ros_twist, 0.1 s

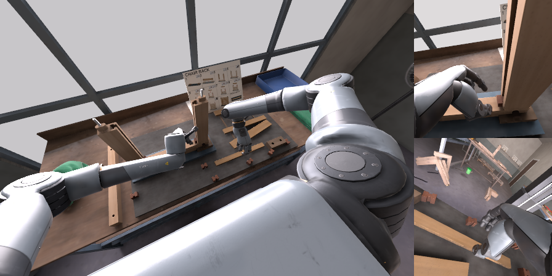R 395 -368 88, -7 0 -100, -99 12 6, 45, tips 17 16 124, 26 77 125, 6 77 125, -13 40 67. L 535 -107 134, 5 -44 -90, -96 -27 8, 18, tips 17 -22 123, 26 -70 125, 6 -44 75, -13 -41 66. Base. Head -24 55. Camera 116 -30 742, 52 -23 -82, -41 -91 0

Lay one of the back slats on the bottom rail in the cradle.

right_twist: {linear: {x: -0.003, y: -0.005, z: -0.039}, angular: {x: 0.05, y: -0.07, z: 0.25}}
right_gripper: {position: 0.044}
right_thumb: {thumb_x: 0.000, thumb_y: 0.000, thumb_z: 0.000}
right_index: {index_x: 0.000, index_y: 0.000, index_z: 0.000}
right_middle: {middle_x: 0.000, middle_y: 0.000, middle_z: 0.000}
right_ring: {ring_x: 0.000, ring_y: 0.000, ring_z: 0.000}
left_twist: {linear: {x: 0.000, y: 0.000, z: 0.000}, angular: {x: 0.00, y: 0.00, z: 0.00}}
left_gripper: {position: 0.018}
left_thumb: {thumb_x: 0.000, thumb_y: 0.000, thumb_z: 0.000}
left_index: {index_x: 0.000, index_y: 0.000, index_z: 0.000}
left_middle: {middle_x: 0.000, middle_y: 0.000, middle_z: 0.000}
left_ring: {ring_x: 0.000, ring_y: 0.000, ring_z: 0.000}
cmd_vel: {linear: {x: 0.000, y: 0.000}, angular: {z: 0.00}}
head: {pan: 0.00, tilt: 0.00}
